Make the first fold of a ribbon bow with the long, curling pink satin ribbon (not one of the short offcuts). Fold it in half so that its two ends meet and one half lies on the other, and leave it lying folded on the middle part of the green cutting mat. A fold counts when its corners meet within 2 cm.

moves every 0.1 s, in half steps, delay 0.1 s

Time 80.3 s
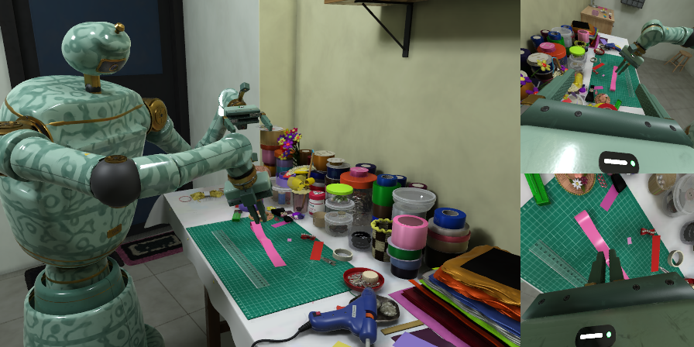C518 R501612498529592527596473488000e435562427 L495565563535529411407503465110e439610626

R493506601503530514500
R494528566502520508500
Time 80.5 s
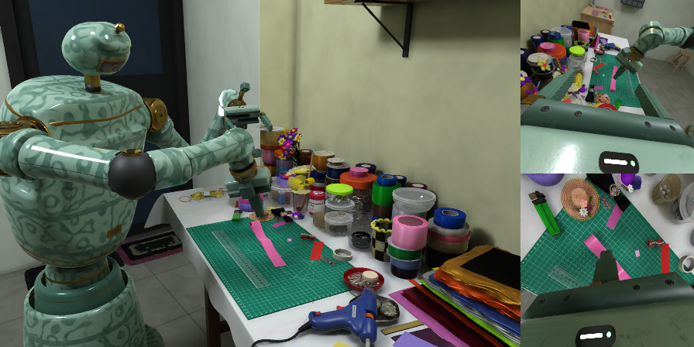C518 R500613510527593524595479477000e440562437 L495565563535529411407503464110e439610626

R496548531502508504500
R498550505
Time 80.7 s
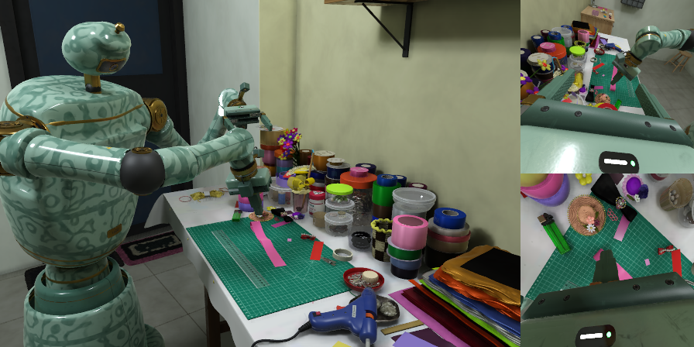C518 R500617516525594523594482471000e442563445 L495565563535529411407503464110e439610626

R498542501
R499530498
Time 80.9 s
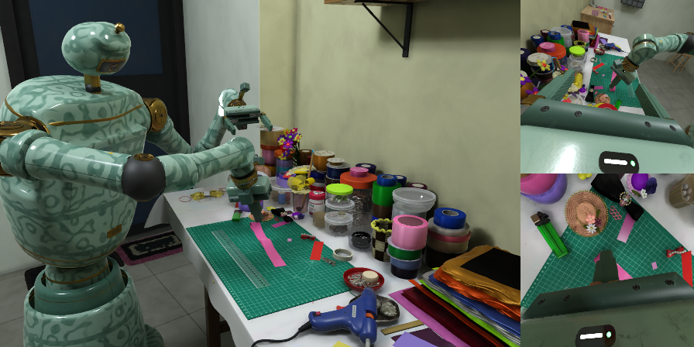C518 R500622516525594524594482471000e442566446 L495565563535529411407503465110e439610626

R499518498
R499508498
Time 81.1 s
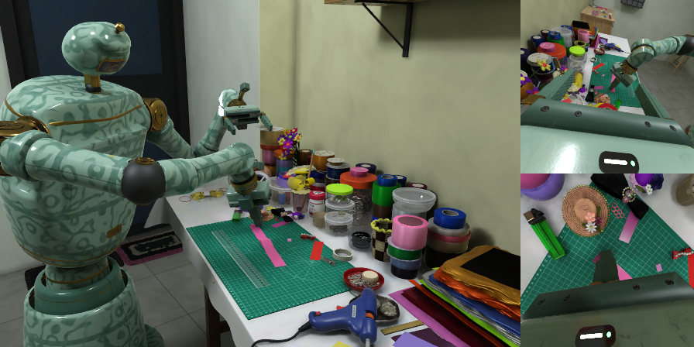C518 R500625516525594524594482471000e442568446 L495565563535529411407503465110e439610626

hold
hold
R500490500
